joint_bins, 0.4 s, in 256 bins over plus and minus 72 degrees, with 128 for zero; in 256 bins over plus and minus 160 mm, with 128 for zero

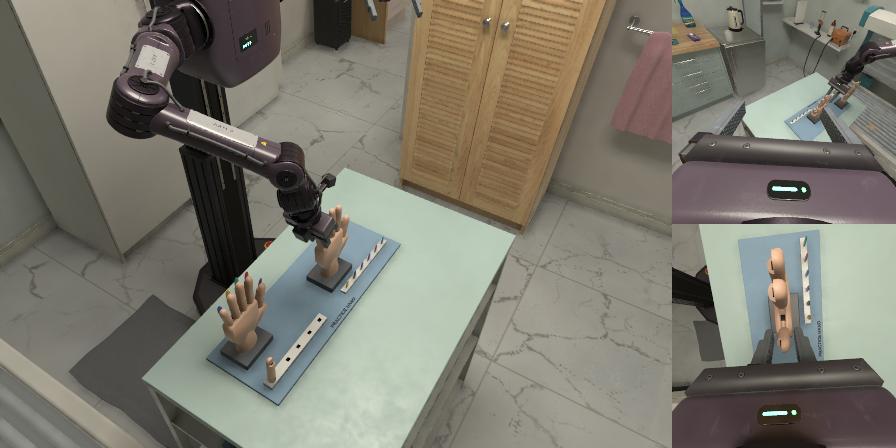R joints 100 58 -124 94 -51 19 -141, 489 -273 180, 1 34 -94, 100 -4 0, 29. L joints -38 67 71 143 -55 19 -83, 416 217 518, 64 -64 -41, -69 -72 5, 110. Torso joints 917. Base. Camera 968 -987 1107, -36 60 -71, 86 52 0

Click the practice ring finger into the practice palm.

132 131 129 130 123 129 129 66 128 128 128 128 128 128 128 255 128 128 128 128
